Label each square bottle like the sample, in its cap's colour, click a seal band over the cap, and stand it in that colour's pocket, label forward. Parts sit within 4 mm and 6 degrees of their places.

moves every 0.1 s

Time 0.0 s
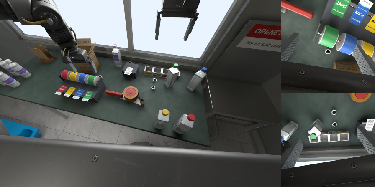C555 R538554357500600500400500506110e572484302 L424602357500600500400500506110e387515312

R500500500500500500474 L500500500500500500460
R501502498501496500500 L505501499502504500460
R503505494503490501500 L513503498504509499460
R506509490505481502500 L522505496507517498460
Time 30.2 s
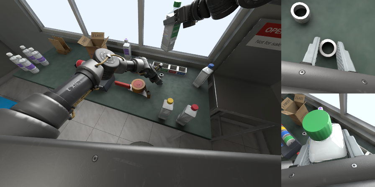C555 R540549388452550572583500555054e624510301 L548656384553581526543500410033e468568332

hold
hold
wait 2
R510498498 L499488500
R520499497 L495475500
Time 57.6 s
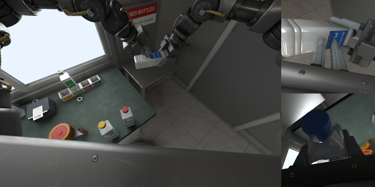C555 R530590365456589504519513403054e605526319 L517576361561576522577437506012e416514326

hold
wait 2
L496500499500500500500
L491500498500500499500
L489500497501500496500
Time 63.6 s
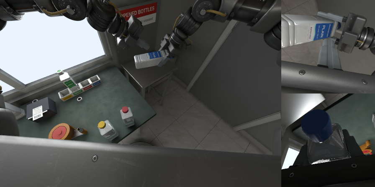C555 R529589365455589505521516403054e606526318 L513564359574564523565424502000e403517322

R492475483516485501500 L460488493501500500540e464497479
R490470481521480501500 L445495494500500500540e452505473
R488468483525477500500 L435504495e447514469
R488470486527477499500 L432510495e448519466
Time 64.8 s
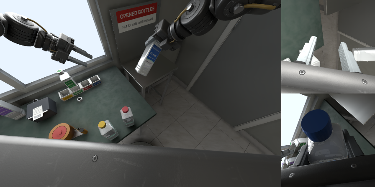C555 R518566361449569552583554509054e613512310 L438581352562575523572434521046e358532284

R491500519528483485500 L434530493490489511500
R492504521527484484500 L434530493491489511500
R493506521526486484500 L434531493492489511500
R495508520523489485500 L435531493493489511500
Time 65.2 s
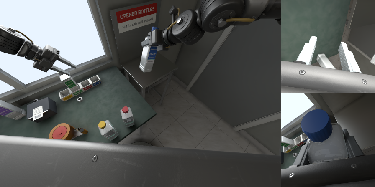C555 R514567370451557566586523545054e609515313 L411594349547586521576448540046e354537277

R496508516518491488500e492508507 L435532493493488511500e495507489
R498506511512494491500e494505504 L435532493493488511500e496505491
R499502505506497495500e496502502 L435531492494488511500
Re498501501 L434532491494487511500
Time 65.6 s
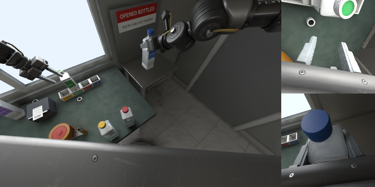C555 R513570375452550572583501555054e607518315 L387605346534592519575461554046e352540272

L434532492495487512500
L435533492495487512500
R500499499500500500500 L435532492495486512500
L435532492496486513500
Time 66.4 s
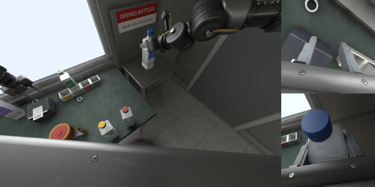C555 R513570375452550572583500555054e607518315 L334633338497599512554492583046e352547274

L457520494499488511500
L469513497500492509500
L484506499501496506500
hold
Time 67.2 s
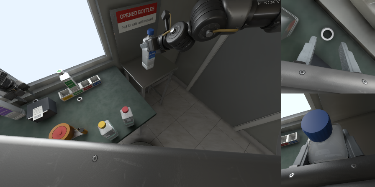C555 R513570375452550572583501555054e607518315 L317641336481598509541500591046e353550278

L499508500
L497516500
L496520500
L495521501
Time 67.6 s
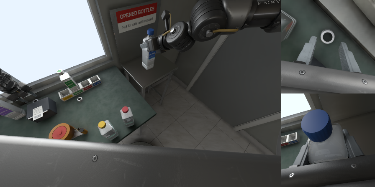C555 R513570375452550572583501555054e607518315 L316646336481598509541500591046e354552280

L496520502
L496519501
L497517501
L498515501
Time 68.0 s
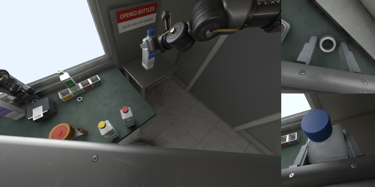C555 R513570375452550572583501555054e607518315 L315654337481598508541500591046e356556284

L498509500
L499503500
hold
L501499499500500500460
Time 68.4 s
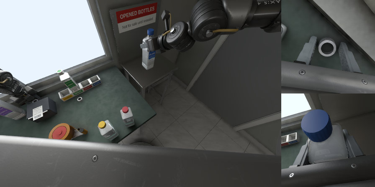C555 R513570375452550572583501555054e607518315 L314657337481598509541500591046e357558286

L500499499500500500460
L500499499500500500460
L500500500500500500460
L500500500500500500490
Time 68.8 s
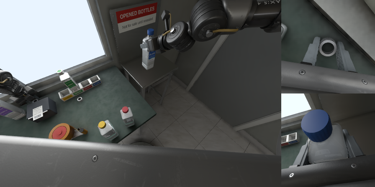C555 R513570375452550572583501555054e607518315 L314657337481598509541500591033e357558285

L500500500500500500490
L500500499500500500490
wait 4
R491498499500498499500 L502488500500502500500
R481498499500495499500 L505476501499505500500
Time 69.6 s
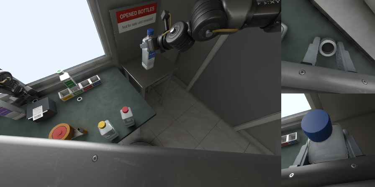C555 R512570375451550571583500556054e606518316 L314656337481598509542500591033e356557285

R471498499500492500500 L516470504497516499500e495488489
R469498499501491500500 L528470505495528499500e494487489
R472498499501492500500 L542468508493537498500
R480498499500494500500 L550466509493539498500
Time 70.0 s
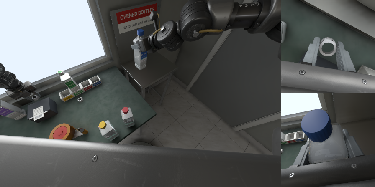C555 R500571375444550566576499565054e600521319 L325644339485599509571504571033e354552280

R490499499 L556464508493539498500
R497498499 L558463506494537497500
L559463505495535497500e504481505
L559464505495533497500e506480509
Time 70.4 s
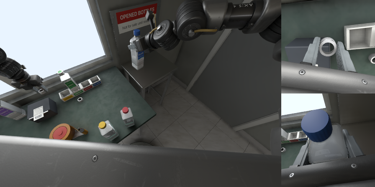C555 R497571375442550564574500567054e598521320 L348629343492599507597506524033e354545280

L559465504496531497500e508480512
L561465504496530496500e510476514
L560465503497528496500e513471516
L560464504497528496500e516466517
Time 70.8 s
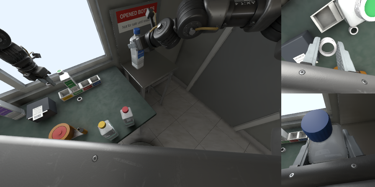C555 R497570375442550564574500567054e598520320 L373614345498600504598502481033e358534285

L560464504498528496500e519466518
L561464505498528496500e521468519
L560464506499527496500e525465519
L559464507499527495500e528464519
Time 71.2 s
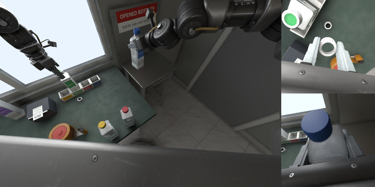C555 R497570375442550564574500567054e598520320 L397599347504600502583498444033e367520292

L558464508500527495500e530468519
L558463510500527495500
L558463512501527495500
L558462514502527495500
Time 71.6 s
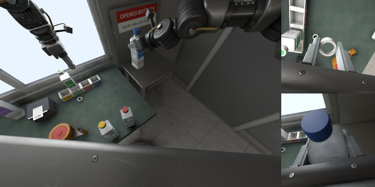C555 R497570375442550564574500567054e598520320 L418586350510600499559494419033e380508300

L556463516503527495500
L555462517503527494500
L555463518503527494500e545475514
L556463519504525495500
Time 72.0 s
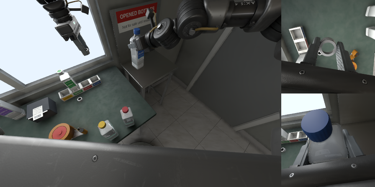C555 R497570375442550564574500567054e598520320 L444568358518598498518494402033e397498307

L555464519504518496500
L556464519503511497500e558476506
L556465518
L555468516501501500500
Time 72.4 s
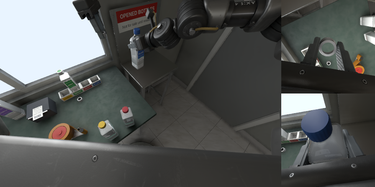C555 R497570375442550564574500567054e598520320 L467553366521598498499498400033e421488310

R501498499 L554472513
L550477510501501500500
L540485505502501500500
L529493501502501500500
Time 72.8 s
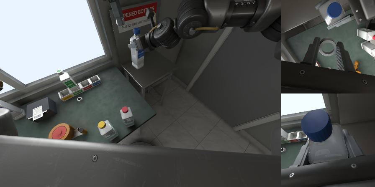C555 R497570375442550564574500567054e597520319 L487544371520598499498499400033e446486311

L514498498
hold
L499500499
hold
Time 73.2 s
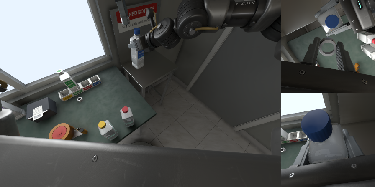C555 R497570375442550564574500567054e598520320 L491544371521598500498500400033e449486311

hold
B497500502
B490500509
B479500520
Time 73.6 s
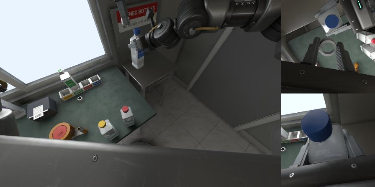C555 R497570375442550564574500567054e597520319 L491544371520598499498500400033e448486310

B468499531
R496495494 L496496494 B458498541
R496495494501499500500 B449498548
R498497496 B442497552
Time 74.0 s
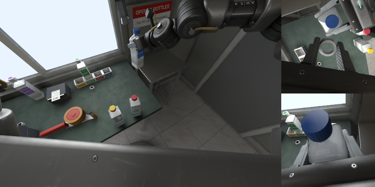C555 R496570375442550564574500567054e595520318 L491544371520598499498500400033e447486306

B438497557
B434496561
L500499497 B434496560
B435496559
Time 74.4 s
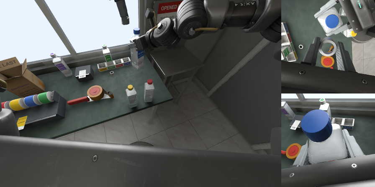C555 R497570375441550564573500568054e598521320 L491544371521598499498500400033e449486311

B438497555
B443497551
B451498546
B459498538
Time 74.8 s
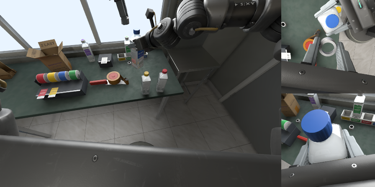C555 R497569376441550564573499568054e598521321 L491543371521598500498500400033e449486312

R502500502 L502501503 B467499529
B478499520
L503501501 B490499509
R504500503 B501499509
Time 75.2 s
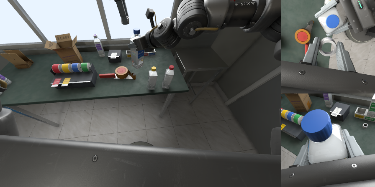C555 R497569375441550564573499568054e599521321 L491543371521598500498500400033e449486312

B513500518
R500501503 L500501503 B526500536
B535501551
L494502503 B543502564
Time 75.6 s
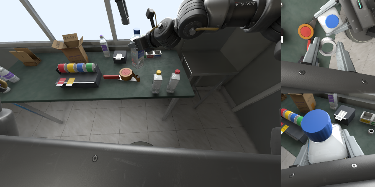C555 R497569376441550564573500568054e597521320 L491543371520598500498500400033e448486311

R495500501 L495501502 B548503571
L497500501 B550503572
B550503570
B547503566
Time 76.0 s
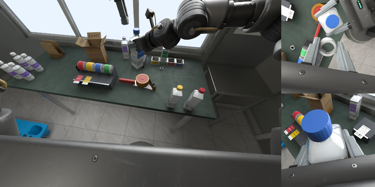C555 R496570375441550564573500568054e598521319 L490544371521598499498500400033e448486310

B540503558
B530502543
L500498495 B520501527
R503495494 B508501511
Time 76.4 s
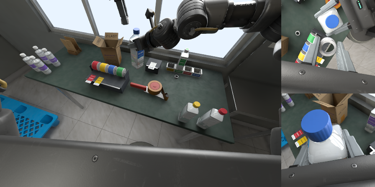C556 R497570375441550563573500568054e599520318 L491544371521598499498499400033e449486309

R506495494 L505497494
hold
hold
hold
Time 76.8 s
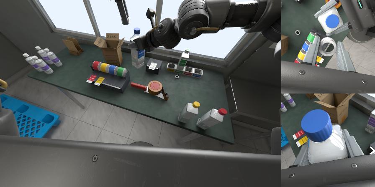C555 R497569375441550564573500568054e598521320 L491543371520598500498500400033e448486312

hold
hold
R501498498
hold
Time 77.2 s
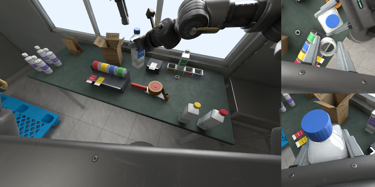C555 R497570375441550564573500568054e599521319 L491544371521598499498500400033e449486311

hold
hold
L509501500 B500500500
L519502498
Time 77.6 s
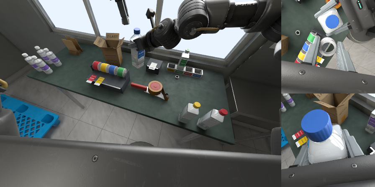C555 R497570375441550564573500568054e599521319 L491544371521598499498500400033e450486311

L526503497
L527504498
L519506499
L510508499
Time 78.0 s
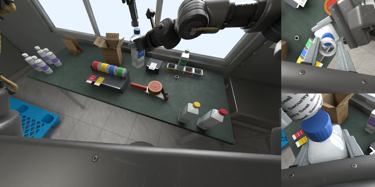C555 R497570375441550564573500568054e598521320 L502546370520598499498500400033e456488312

L503509499
L500510499
L500511499500500499500
L500512499
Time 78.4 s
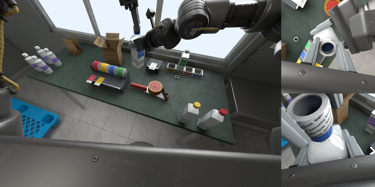C555 R497570375441550564573500568054e599521320 L503550370521598500498500400033e454490314

L500513499
L500513500
L500513499
L500514499
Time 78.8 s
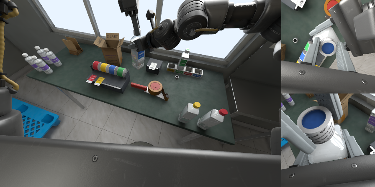C555 R497571375441551563573500568054e598521320 L503554370521598500498500400033e451492316

L500517499
L500518499
L500512499
L501505498
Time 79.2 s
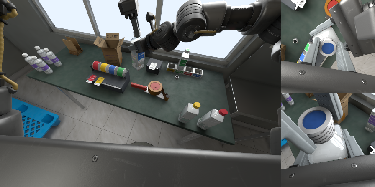C555 R497572375442550564573499568054e598522320 L503556370522598500498501400033e449492316

L501500498
L502497498
L501494498
L501493499
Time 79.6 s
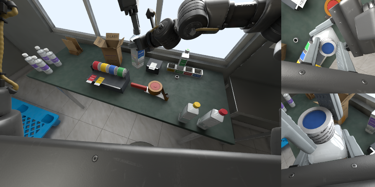C555 R497569376441549564573500568054e598521320 L503553370521598500498501400033e452491315

L500495499
hold
hold
hold
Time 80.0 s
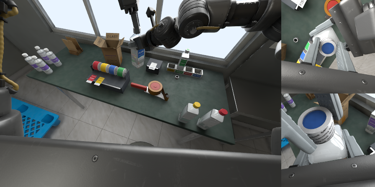C555 R497569375441550564573500568054e598520319 L503552370521598500498500400033e453491315

hold
L500499499
hold
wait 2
L500498499500500500517
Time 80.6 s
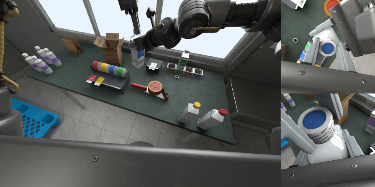C555 R497569375441550564573500568054e598520319 L503553370521598500498500400033e452491315

hold
hold
hold
hold
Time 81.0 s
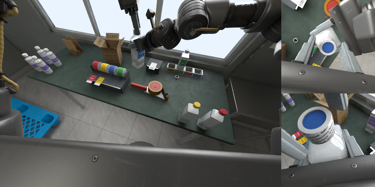C555 R497570375441550564573500568054e598521320 L503552370521598500498500400050e453491315

L498490499
L495478499500500500493
L488468499501495500500
L480467499502487499500
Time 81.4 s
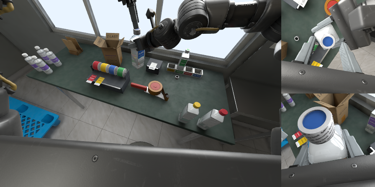C555 R497570375441550564573500568054e598521319 L500545370521598500500500400043e454487311

R508500500 L468477501502477498500
R518505503 L457491503503468496500e439491495
R533510506 L451507502503463494500e420499496
R546514508 L450517500503461492500e416511498
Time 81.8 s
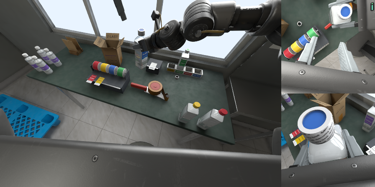C555 R502571376441550564573500568054e605523318 L487539371523597511534503406043e432484309

R557516509 L449526499503461490500e417523499
R563519510 L449533498502462489500
R564519511500503500500 L449539497502463487500
R564520512499507499500e537515477 L449544496502465486500
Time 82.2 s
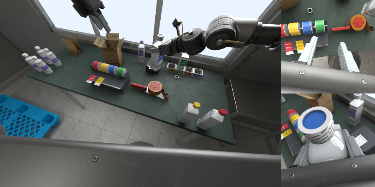C555 R525579380441550564574500568054e625533310 L466551371526592529578497438043e399496307

R564519512498513498500e530508478 L451547495502467486500
R564518512497518498500e524506481 L453548494501468485500
R567519512497521499500e520506483 L455550494501469484500
R567519512497522499500 L457550494501471483500
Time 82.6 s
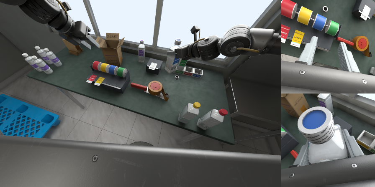C555 R556588387459553574587500548054e636536301 L444573369528585546596477485043e376514301

R569519513498523499500 L458553494501472482500
R566518512499522499500 L460552494501473482500
R566519512500522499500e512509488 L460554493501473480500
R567518511500523499500e509507490 L462553493501473479500
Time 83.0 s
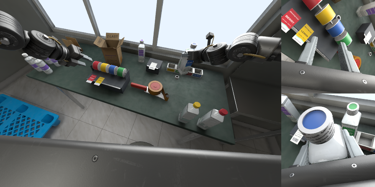C555 R584597392485555582598500518054e642540296 L427595367529576558585452522043e360536288

R568517511501523500500e508510492 L463555493501473477500
R566518510502522500500e506511495 L465555493502474475500
R565518510503521500500 L466553493502474474500
R559515509503519499500 L470546494502476475500
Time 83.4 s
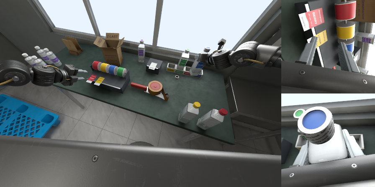C555 R608604396508554584600500491054e645545293 L414616364529567569555430545043e351552272

R547512507503516499500 L478536495501481479500
R533508505502511500500 L485524496501487484500
R518503503502507500500 L492513498501493490500
R507500500
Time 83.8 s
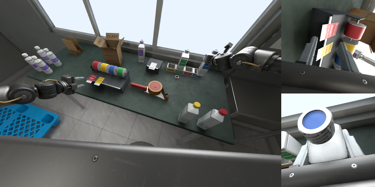C555 R627609399525550583596500471054e645549293 L405629362527558576521419554043e350557267

hold
hold
hold
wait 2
R498497500 L500500500
